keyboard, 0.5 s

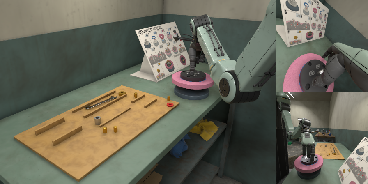R 270 374 1121, 1 100 4, 29 -4 96, 64, tips 22 -2 148, 20 110 150, 8 53 90, -13 49 79. Base. Camera 493, 0 41 91, 100 0 0

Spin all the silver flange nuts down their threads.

> a24 w12 x15 thumb -4 4 1
